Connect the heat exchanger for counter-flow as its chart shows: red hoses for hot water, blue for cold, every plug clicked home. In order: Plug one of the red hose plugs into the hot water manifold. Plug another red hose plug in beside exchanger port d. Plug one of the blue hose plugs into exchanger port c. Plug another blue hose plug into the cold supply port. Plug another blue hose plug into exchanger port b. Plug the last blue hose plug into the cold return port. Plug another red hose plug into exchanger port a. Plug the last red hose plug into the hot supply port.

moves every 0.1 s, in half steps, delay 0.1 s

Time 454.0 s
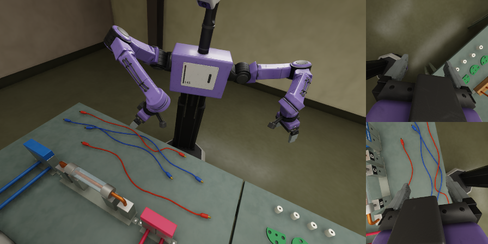C544 R464647395455587523534493594094e435573442 L646643390543590510522500403094e667589456

R511480441488422490500e468528510
R509478452490438494500e474524507
R507482462490454496500e481518507
R505486473494468498500e487510506
R502492485496482500500e493506503
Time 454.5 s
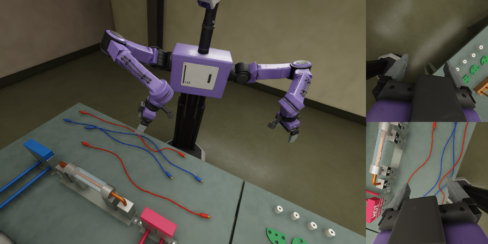C544 R466643385456590497492499600094e430578443 L646643390543590510522500403094e667589456

hold
hold
hold
hold
B500500497
B500500490
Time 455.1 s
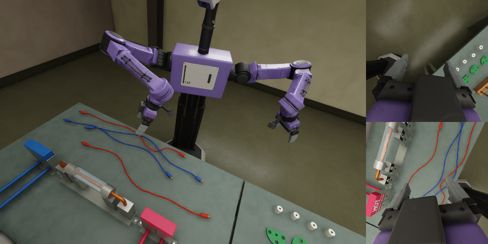C544 R466643384456590495489500599094e430578443 L646643390543590510522500402094e667589456

B501500481
B502500471
L497498498 B502500462
B502500453
R497500501 B503500445
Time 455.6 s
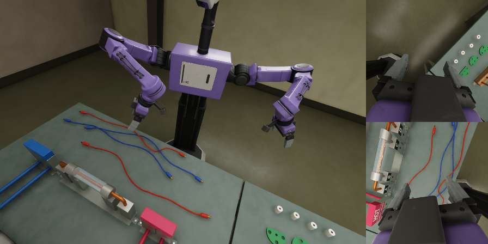C544 R454643392455590500500500600094e424578455 L634643378544590505511500401094e661589442

R498500503 B503500438
L498500499 B503500432
B503500427
B504500422
R499500502 L497500501 B504500418
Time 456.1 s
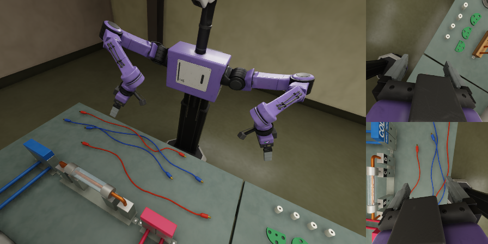C544 R427643418457590512527500596094e417578483 L597643356544590493484500401094e643588412

B505500415
B505500413
R499498502 B504500412
B504500413
B504500414
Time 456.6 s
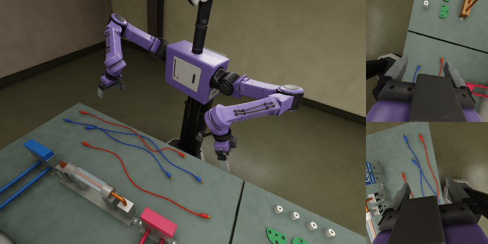C544 R409643451462590523552500585094e417578520 L554643344540590481457500410094e611588383

B504500417
B504500420
B504500425
B504500430
B503500437
